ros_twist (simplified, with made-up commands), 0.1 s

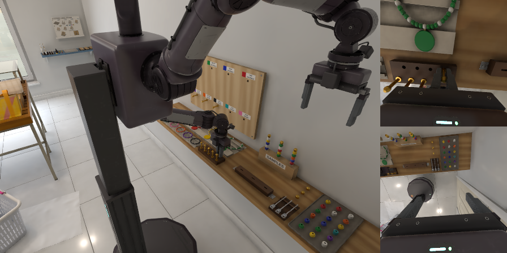R 370 -506 522, 0 0 -100, 0 -100 0, 110. L 455 -19 33, 0 0 -100, 0 -100 0, 11. Base. Camera -214 -731 793, 48 71 -51, 82 -57 -2

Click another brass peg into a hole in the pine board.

right_twist: {linear: {x: 0.000, y: 0.000, z: 0.000}, angular: {x: 0.00, y: 0.00, z: 0.00}}
right_gripper: {position: 0.110}
left_twist: {linear: {x: 0.001, y: 0.000, z: 0.066}, angular: {x: 0.00, y: 0.00, z: 0.00}}
left_gripper: {position: 0.000}
cmd_vel: {linear: {x: 0.000, y: 0.000}, angular: {z: 0.00}}
